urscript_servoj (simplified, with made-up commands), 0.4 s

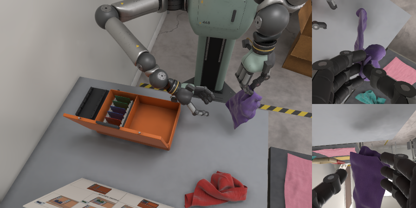R joints 102 44 -110 106 -19 26 -11, 538 25 143, 1 86 -51, -100 1 0, 50, tips 0 -35 145, 23 33 147, 0 33 147, -23 33 147. L joints 149 19 -126 95 -76 45 90, 534 152 308, 13 5 -99, -43 90 -1, 0, tips 0 7 144, 23 -7 145, 0 -11 147, -23 -6 145. Torso joints 590. Base. Camera 1040 26 896, -51 -23 -83, -29 95 -9
right: servoj([1.7736, 0.7625, -1.9167, 1.8583, -0.3259, 0.4537, -0.1883])
right: rq_move(154)
right: set_thumb([0.000, -0.035, 0.145])
right: set_index([0.023, 0.033, 0.147])
right: set_middle([0.000, 0.033, 0.147])
right: set_ring([-0.023, 0.033, 0.147])
left: servoj([2.5934, 0.3398, -2.1942, 1.6563, -1.3210, 0.7806, 1.5659])
left: rq_move(254)
left: set_thumb([0.000, 0.007, 0.144])
left: set_index([0.023, -0.007, 0.145])
left: set_middle([0.000, -0.011, 0.147])
left: set_ring([-0.023, -0.006, 0.145])
set_torso([0.590])
set_base([0.000, 0.000, 0.0000])

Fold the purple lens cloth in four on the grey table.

right: servoj([1.7573, 0.7591, -1.9155, 1.8560, -0.3101, 0.4458, -0.1958])
right: rq_move(155)
right: set_index([0.023, 0.032, 0.147])
right: set_ring([-0.023, 0.032, 0.147])
left: servoj([2.6019, 0.2948, -2.2402, 1.6213, -1.3184, 0.8308, 1.7881])
left: rq_move(255)
left: set_thumb([0.000, 0.005, 0.143])
left: set_middle([0.000, -0.006, 0.145])
set_base([0.000, 0.000, 0.0002])
